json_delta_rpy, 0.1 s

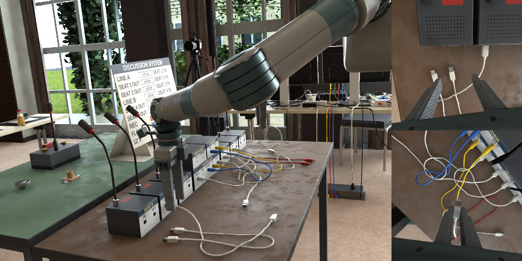R 448 -155 184, 0 0 -100, 64 -77 0, 14. L 551 412 91, 0 -1 -100, 12 -99 1, 68. Base. Camera 46 1338 516, 41 -89 -21, -91 -40 -8

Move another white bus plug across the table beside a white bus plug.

{"right": {"position": {"x": -10.3, "y": 22.6, "z": -7.6}, "rotation": {"roll": 0.1, "pitch": 0.5, "yaw": 6.7}, "grip": 0.00}}
